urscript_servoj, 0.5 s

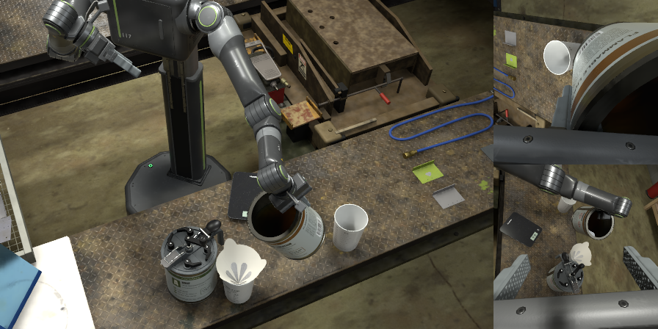R joints 99 -5 53 71 -108 108, 534 184 769, -19 72 -67, 65 60 46, 110. L joints 46 50 47 4 -113 16, 507 681 380, -37 40 -84, 63 -56 -54, 7. Torso joints 852. Camera 1581 859 1820, -61 -21 -76, -34 94 2
servoj([1.7266, -0.0949, 0.9292, 1.2466, -1.8896, 1.8787]) # right
rq_move(0) # right
servoj([0.8056, 0.8713, 0.8185, 0.0762, -1.9639, 0.2769]) # left
rq_move(240) # left
set_torso([0.852])

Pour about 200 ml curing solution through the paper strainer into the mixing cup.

servoj([1.7211, -0.0948, 0.9446, 1.2482, -1.8932, 1.8871]) # right
servoj([0.7526, 0.8052, 0.8565, -0.0304, -1.9754, 0.2872]) # left
rq_move(252) # left
